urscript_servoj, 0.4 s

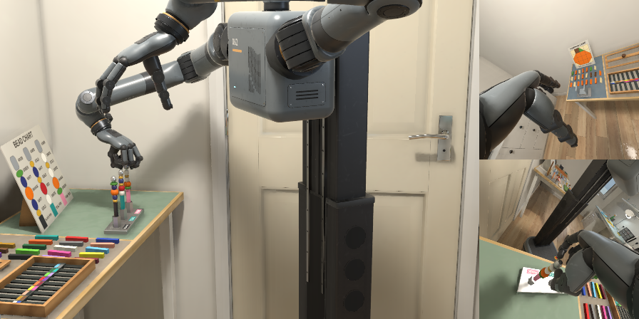R joints 0 74 -13 87 105 -103 -130, 332 -501 152, -5 4 -100, -65 76 6, 10, tips 17 28 107, 26 65 109, 6 44 75, -13 40 67. L joints 76 118 -62 128 -87 56 -143, 465 274 470, 6 -1 -100, -100 0 -6, 96, tips 17 13 122, 29 -106 123, 6 -107 125, -18 -107 121. Torso joints 803. Base. Camera 723 1416 639, -36 -90 -23, -93 38 -2
servoj([-0.0012, 1.2857, -0.2308, 1.5100, 1.8255, -1.8051, -2.2702]) # right
rq_move(228) # right
set_thumb([0.017, 0.028, 0.107]) # right
set_index([0.026, 0.065, 0.109]) # right
set_middle([0.006, 0.044, 0.075]) # right
set_ring([-0.013, 0.040, 0.067]) # right
servoj([1.3198, 2.0533, -1.0904, 2.2289, -1.5180, 0.9745, -2.4973]) # left
rq_move(0) # left
set_thumb([0.017, 0.013, 0.122]) # left
set_index([0.029, -0.106, 0.123]) # left
set_middle([0.006, -0.107, 0.125]) # left
set_ring([-0.018, -0.107, 0.121]) # left
set_torso([0.803])
set_base([0.000, 0.000, 0.0000])

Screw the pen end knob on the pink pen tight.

servoj([0.0097, 1.2848, -0.2442, 1.5107, 1.8139, -1.8127, -2.2679]) # right
set_thumb([0.017, 0.027, 0.107]) # right
set_middle([0.006, 0.044, 0.074]) # right
set_ring([-0.013, 0.040, 0.066]) # right
servoj([1.3197, 2.0521, -1.0907, 2.2265, -1.5169, 0.9747, -2.4991]) # left
set_base([0.000, 0.000, -0.0004])
